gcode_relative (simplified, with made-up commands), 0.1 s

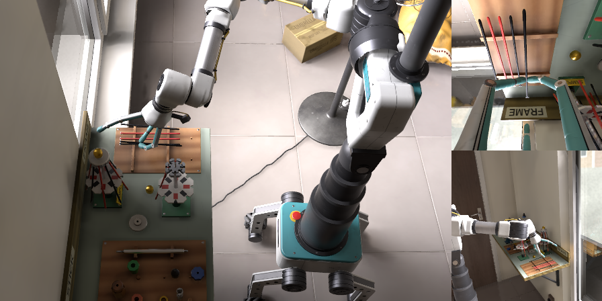R 635 -53 69, 36 2 -93, 43 88 18, 81, tips 0 -8 200, 7 3 200, -108 63 186. Base. Camera 421 857 1493, -3 -53 -84, -100 -5 6

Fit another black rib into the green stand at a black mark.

G91 G1 X-1.4 Y2.7 Z23.1 A0.1 B1.2 C-6.4 S66.0
